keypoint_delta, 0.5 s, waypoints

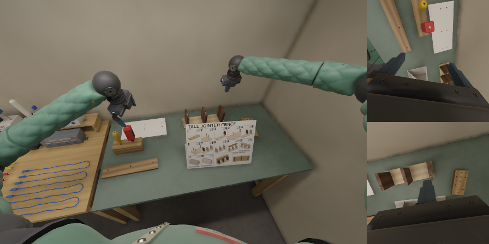R 290 541 779, 1 97 25, 98 -6 18, 0. L -267 470 477, 1 97 25, 23 -25 94, 110. Base. Camera 860, 0 74 67, 100 0 0

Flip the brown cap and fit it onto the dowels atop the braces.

R495489487497501502506500504 L495495486500498503500501503 B402478610
